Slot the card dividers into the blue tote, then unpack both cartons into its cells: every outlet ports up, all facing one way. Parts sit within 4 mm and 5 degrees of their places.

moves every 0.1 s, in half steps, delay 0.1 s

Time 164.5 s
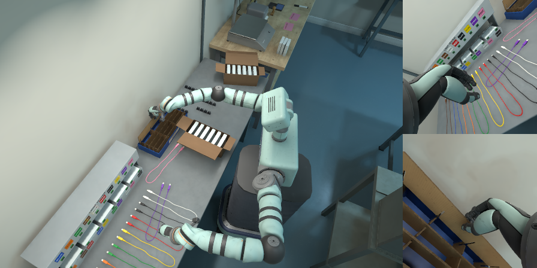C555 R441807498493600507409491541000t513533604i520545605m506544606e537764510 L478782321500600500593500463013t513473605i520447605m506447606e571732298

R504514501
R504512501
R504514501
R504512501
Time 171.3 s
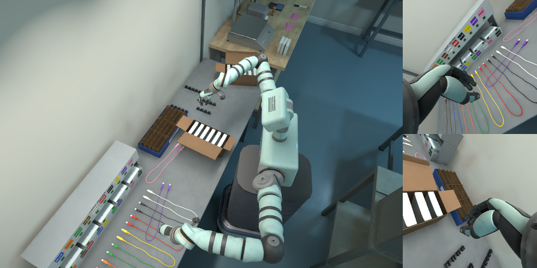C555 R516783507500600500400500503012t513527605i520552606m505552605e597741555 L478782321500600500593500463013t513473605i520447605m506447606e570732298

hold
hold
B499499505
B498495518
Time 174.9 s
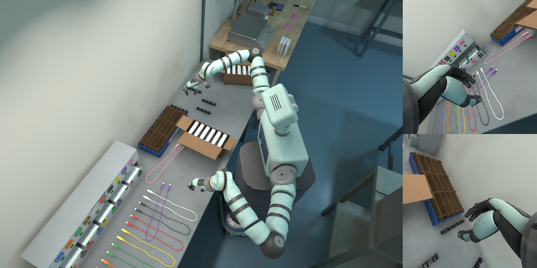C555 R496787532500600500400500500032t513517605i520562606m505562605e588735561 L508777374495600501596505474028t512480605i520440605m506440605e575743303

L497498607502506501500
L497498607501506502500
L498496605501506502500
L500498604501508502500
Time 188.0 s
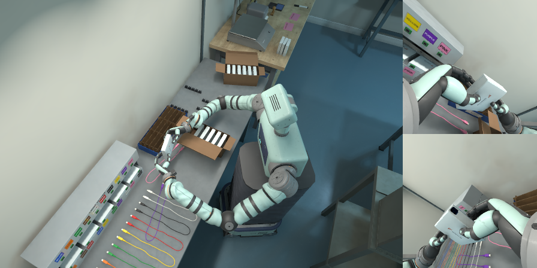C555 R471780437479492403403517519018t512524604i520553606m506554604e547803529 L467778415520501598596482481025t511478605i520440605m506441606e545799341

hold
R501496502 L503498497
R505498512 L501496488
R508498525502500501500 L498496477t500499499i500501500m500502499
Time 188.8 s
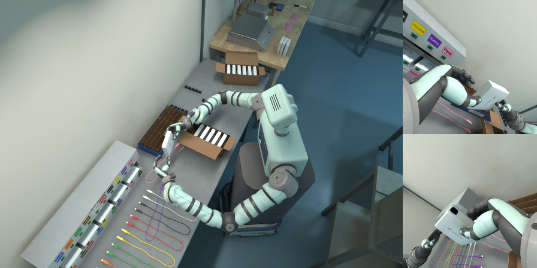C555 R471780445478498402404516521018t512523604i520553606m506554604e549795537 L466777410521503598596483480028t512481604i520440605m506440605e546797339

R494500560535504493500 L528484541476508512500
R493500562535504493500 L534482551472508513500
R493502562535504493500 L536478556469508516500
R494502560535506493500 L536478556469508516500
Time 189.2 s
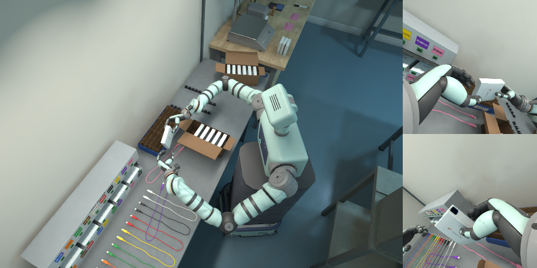C555 R469782458476524406405514528018t512523604i520553606m506554604e551776548 L471775418524522595597487478028t512481605i520440605m506440605e543792338

R494500560535506493500 L536482556469508514500
R494500559537504494500 L538484556469508514500
R492502558537504494500t503516496m499495499 L538486556469510516500
R493502556535504493500 L538490556469510516500
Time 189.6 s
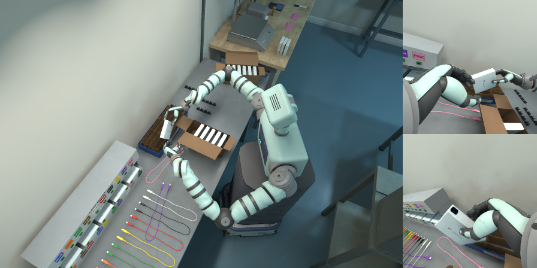C555 R467784472474549417407510535018t512523604i520553606m506554604e554761552 L479773431526546585597492475028t512481605i520440605m506440605e538782339

R493502556535504493500 L538490556469508516500
R494502559535504495500 L538492556469508514500
R494502559535506495500 L536492556467508514500e477458547
R493502556537506494500 L538494556467508516500
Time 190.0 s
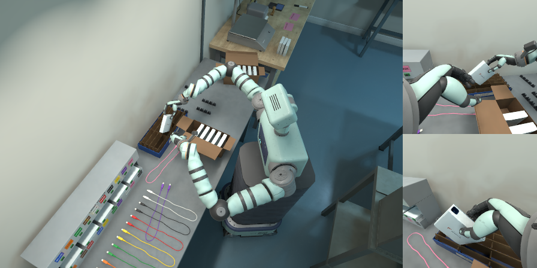C555 R465786486474570433408504540018t512524605i520553606m505554605e556755553 L486772443524568569595497470028t512481605i520440605m506440605e532772346

R491502556537504494500 L538500556469508516500
R493504554535504493500 L538506556469508514500
R493502554535506495500 L538520556469508514500
R493502556537506496500 L538536556469510516500
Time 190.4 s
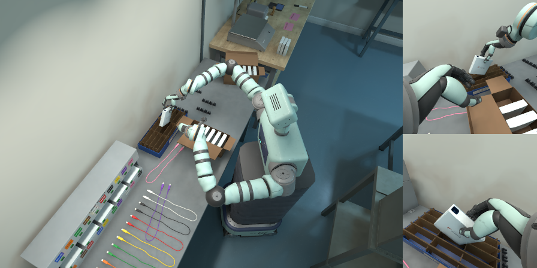C555 R463788499476586455410497543018t512524605i520553606m505554605e556751553 L494774455519585549594499465028t512481605i520440605m506440605e528762358

R493504556537506494500 L540552557469510516500
R491504554535504493500 L538566556469508514500
R493504548531504494500 L537574554471508515500
R495502540526504495500 L538574552471508515500
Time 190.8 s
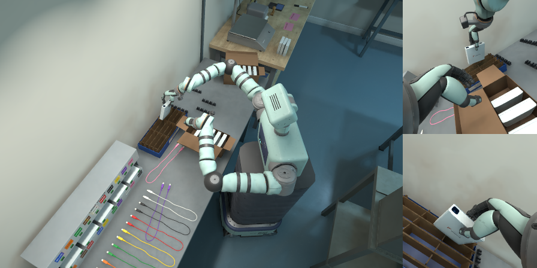C555 R461790513479596481411490545018t513524605i520553606m505554605e554750552 L501786468511596525591500459028t512481605i520440605m506440605e526759373

R498500531521504498500 L534568549473506513500
R499498518515502500500e491494493 L530558541478506513500
R500496506e497496497 L523542529485504508500
L516526517490502506500
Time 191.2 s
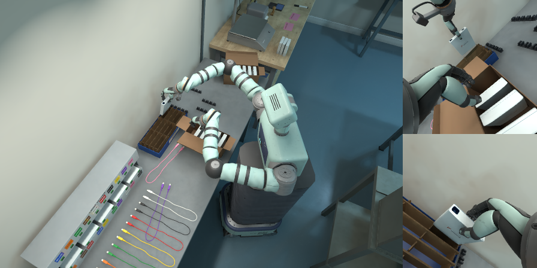C555 R459792521481598497412485545018t513524605i520553606m505554605e553750551 L508802478502600505589500454028t512481605i520440605m506440605e528761390

R503496497 L509510507495502503500
hold
hold
hold
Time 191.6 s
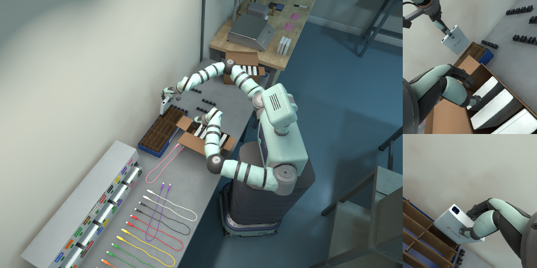C555 R459792521481598497412484545018t513524605i520553606m505554605e553750551 L509805481500600500588500453028t512481605i520440605m506440605e530762394

hold
L503498497
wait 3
R502502499499502498500 L503506497
R501510498495504496500 L505514497
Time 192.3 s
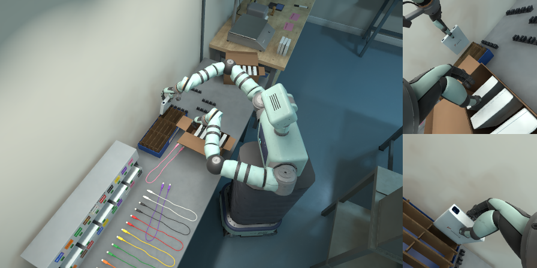C555 R459792521481598497412484545018t513524605i520553606m505554605e553750551 L509806480500600500588500453028t512481605i520440605m506440605e530762394

R501516498 L504520499
R501516496 L502522499
R507516496 L501520498
R513514499500500500500 L501516498499500498500t500496500i500502500m500503500
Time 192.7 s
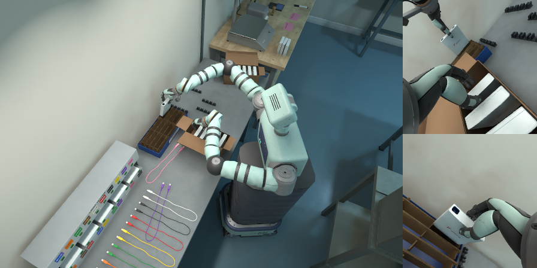C555 R459796521483598495412487546018t513524605i520553606m505554605e552751550 L510810480500600500588500453028t512481605i520440605m506440605e530765394

R507510504497500495500 L500512500497500495500t500494500i500504500m500505500
R494506507495498488500 L500508500i500504500m500505500
R484508500498498483500 L500502500t500495500i500504500m500506500
R481508493505500481500 Lt500499500i500504501m500501500
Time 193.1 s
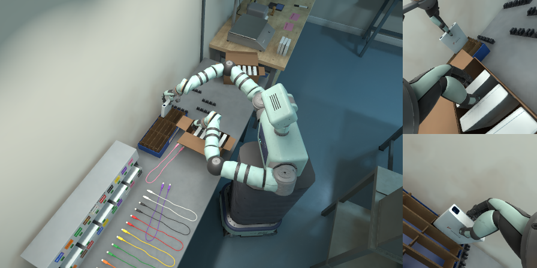C555 R459799522487599493412492546018t513524605i520553606m505554605e552752550 L509814481503600499588497453021t512477605i520443605m506444606e530766395

R490504491506500487500 L501498496500500500500t500498499i500501500m500501499
R497498495 Lt501492497i500501499m500503498
Lt501486496i499504498m499506498
R504494499 L504496499500500500500t502483495i499506498m499508497
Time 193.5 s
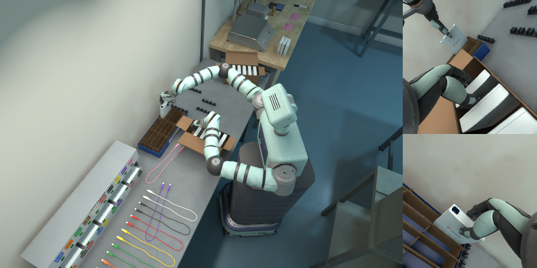C555 R457801521497600496411499546018t513524605i520553606m505554605e547753546 L509814481503600499588497453020t513477605i520444605m506445605e530767395

L502496499i499507498
Lt501485496
hold
hold
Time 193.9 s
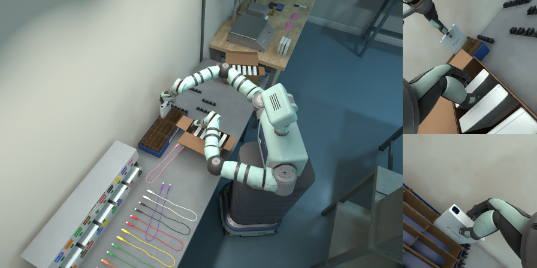C555 R457801522496600496411499546018t513524605i520553606m505554605e547753546 L509814481503600499588497453018t513475604i520444605m505445605e530767395

hold
R503494497
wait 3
R501506496501500498500 L502484499
R501518496501500496500 L502468499
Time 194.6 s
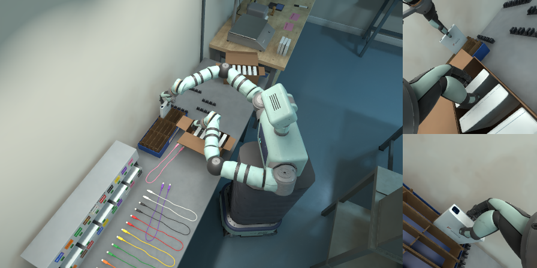C555 R457801521497600496411499546018t513524605i520553606m505554605e547753546 L509814481503600499588497453018t513475605i520444605m505445605e530767395

R501530498503500497500 L502446499
R499536498504500495500 L503426497
R499536498504500495500 L503414497
R501534498 L503408497
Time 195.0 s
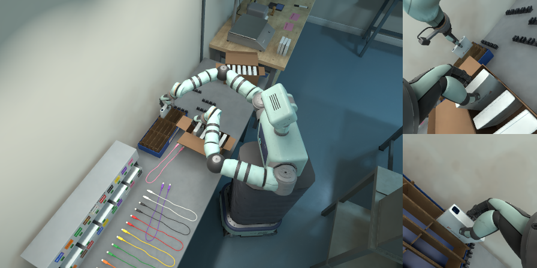C555 R456808521501600497411502546018t513524605i520553606m505554605e545756545 L509801481503600499588497453018t513475605i520444605m505445605e530760395

R501524496501500498500 L502412494502500499500
R503514497t502512497i499492498m500496499 L496422491505498497500
Rt500504499i500497499m500499499 L489442478512496495500
R502498499t500499500i500501500m500501500 L482460466517496492500t500486495
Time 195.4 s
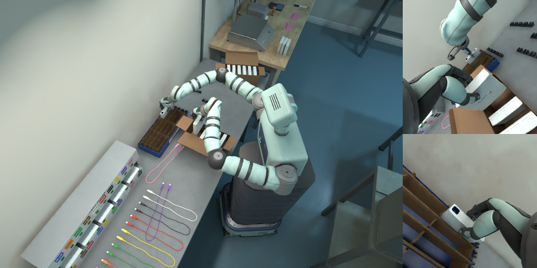C555 R456814521502600498411503546018t513524605i520554606m505555605e543759544 L508786480504600501588497453018t513475605i520444605m505445605e530750394

Rt500499500i500501500m500501500 L475468454524494488500
Rt500498500i500502500m500502500 L469472448528492487500
Rt500498500i500502500m500503500 L468472443531490486500
R502494499t500495500i500507500m500506500 L468472443531490486500
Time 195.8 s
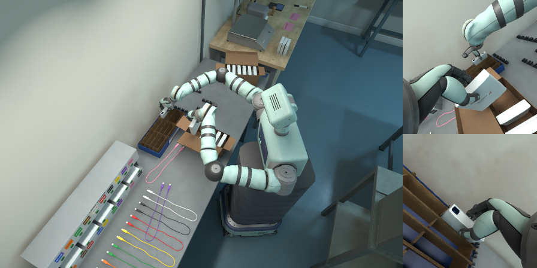C555 R456814521502600498411503546022t512521605i520556606m505556605e543759544 L502778470512597521590498458018t512475604i520444605m505445605e527752381

R502484499 L469476446531492486500
R503470497 L467480445531492486500
R505462489495500503500 L468486443531492486500
R508460477488500505500 L468492443533490484500
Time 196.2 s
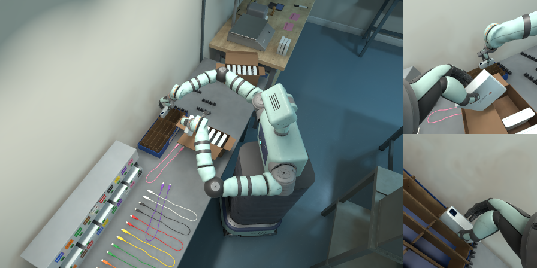C555 R456810521502600497411503546032t512517605i520562606m505562605e544758544 L495773459520587544593497463018t512475604i520444605m505445605e527760365

R512466464480500505500 L469498446533490484500
R513472454471500507500 L469500446531492486500
R514474448467498507500e512492510 L469500446531492486500
R516474442466498509500 L469500446531490486500
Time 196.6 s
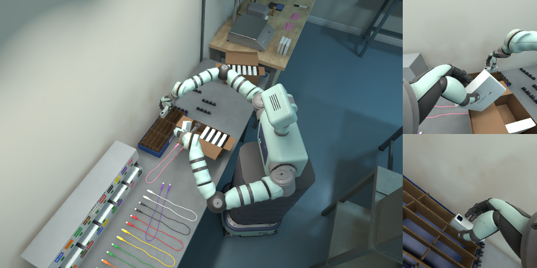C555 R458804512497598480411507545033t512517605i520562606m505562605e546756546 L488772448525571565595495468018t512475604i520444605m505445605e530770353

R518474443466500511500 L469502446531490486500
R517474440464498509500 L471502446533492486500
R516474442464498509500 L471504446533492486500e524554482
R516476442464498509500 L469508446531490486500
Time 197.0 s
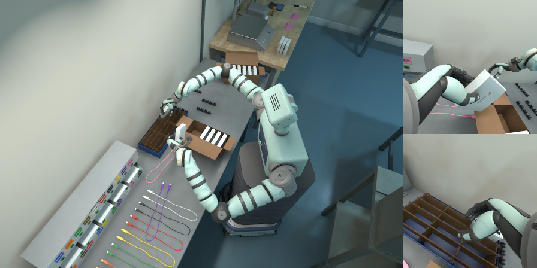C555 R460799500492591459410511542033t512517605i520562606m505562605e549755549 L482773438527553580596492473018t512475604i520444605m505445605e535780345

R517474440464498511500 L469510448531490486500
R517474440464498511500 L469512448531492486500
R517476440464498509500 L471514448533492486500
R517476440464498509500 L472514451533490486500
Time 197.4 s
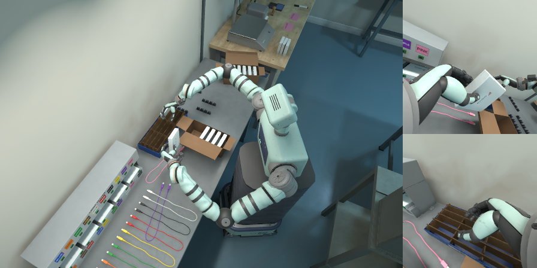C555 R463794487486575436408515537033t512517605i520562606m505562605e552756551 L474775427526530592596487477018t512475604i520445605m505445605e540790342

R517478440464498509500 L473512453528492487500
R515478440464500511500 L478510461524494488500
R515476440464500511500 L485506473519494493500
R517478440466498509500 L493504481512496495500
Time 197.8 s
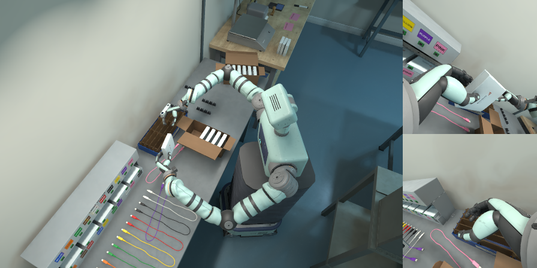C555 R467788471481552416407518532033t512517605i520562606m505562605e552761551 L467777417522505598596482480018t512475604i520445605m505445605e544798342

R517478440466498509500 L498500491505498497500
R515478440464498511500
R515478438464498511500
R515480440464498511500
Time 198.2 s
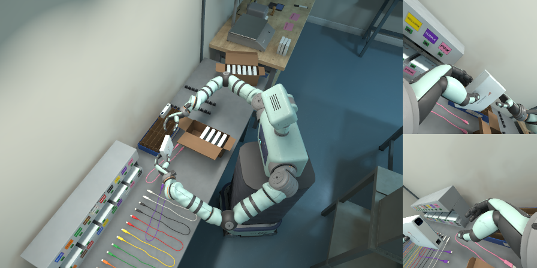C555 R470783458480527406405519525033t512517605i520562606m505562605e550771549 L466778415520501598596482480018t512475604i520445605m505445605e545800342

R515482444468498510500
R513482452473500507500
R510486465480500505500
R506490479486500505500
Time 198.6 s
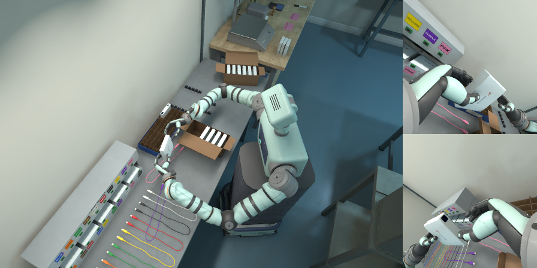C555 R472779447480504402404519520033t512517605i520562606m505562605e549789541 L466778415520501598596482480018t512475604i520445605m505445605e545800342

R505494489
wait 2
R502496501
hold
Lt501486496i499508498
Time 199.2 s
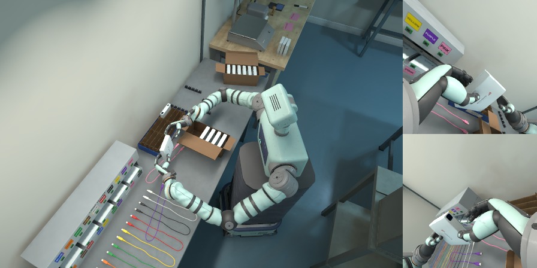C555 R472778445480500402404518520033t512517605i520562606m505562605e549794538 L466778415520501598596482480018t512475604i520445605m505445605e545800342

hold
hold
hold
R502498501
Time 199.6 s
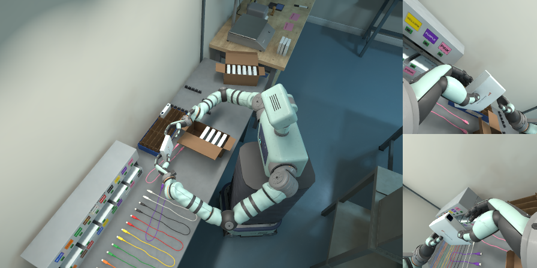C555 R472778445480500402404518520033t512517605i520562606m505562605e549794538 L466778415520501598596482480018t512475604i520445605m505445605e545800342

hold
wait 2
R503500490496502501500e497512489 L504496501
R500504477491502502500
R498506468491502504500
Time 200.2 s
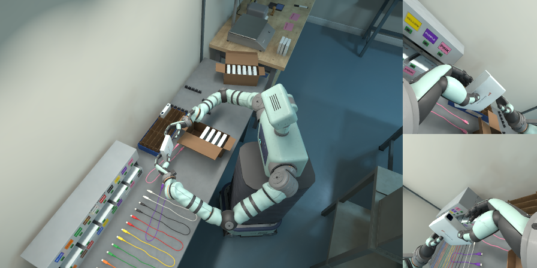C555 R472779444479497402404518520033t512517605i520562606m505562605e549795537 L466778415520501598596482480018t512475604i520445605m505445605e545800342

R496504463493502502500t501506500i500495500m500497500
R497500466496502501500t501508500i500493500m500495500
R497496472i500492500
R500496485t500506500i500492500m501495500
